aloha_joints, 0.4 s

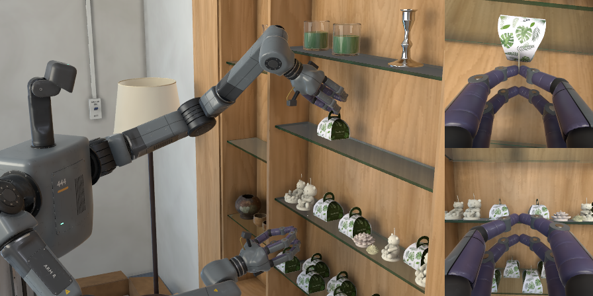R joints 39 5 -64 70 -122 -22 -115, 689 315 1283, 67 69 29, 71 -70 4, 0, tips 22 -7 176, 22 9 176, -22 8 175, -22 -8 175. L joints 109 46 -66 70 -140 100 142, 787 443 1675, 59 55 -59, -72 69 -7, 0, tips 22 7 175, 22 -8 175, -22 -7 175, -22 7 175. Torso joints 890. Camera 1109 -1378 2032, -34 90 -26, 94 35 -1
[1.905, 0.806, -1.146, 1.217, -2.437, 1.738, 2.472, 0.00, 0.022, 0.007, 0.175, 0.022, -0.008, 0.175, -0.022, -0.007, 0.175, -0.022, 0.007, 0.175, 0.675, 0.087, -1.112, 1.224, -2.129, -0.389, -2.006, 0.00, 0.022, -0.007, 0.176, 0.022, 0.009, 0.176, -0.022, 0.008, 0.175, -0.022, -0.008, 0.175, 0.890]

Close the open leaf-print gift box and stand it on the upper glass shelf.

[1.870, 0.810, -1.146, 1.164, -2.452, 1.657, 2.453, 0.00, 0.022, -0.002, 0.171, 0.022, 0.005, 0.169, -0.022, 0.005, 0.169, -0.022, -0.005, 0.169, 0.676, 0.086, -1.113, 1.223, -2.129, -0.390, -2.005, 0.00, 0.022, -0.005, 0.174, 0.022, 0.004, 0.174, -0.022, 0.005, 0.173, -0.022, -0.005, 0.174, 0.891]
